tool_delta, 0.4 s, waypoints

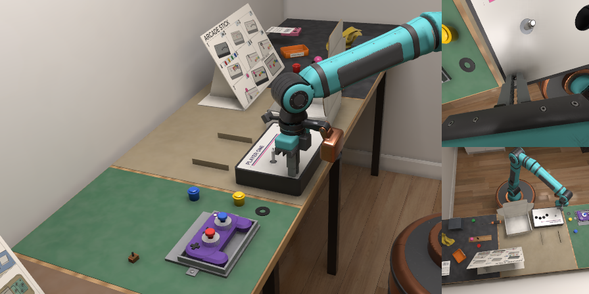R 129 760 1182, 0 100 0, 54 -1 84, 7. Base. Camera 1680, -4 49 87, 100 8 0

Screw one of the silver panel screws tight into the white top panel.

R500500499501501602493 B500500500
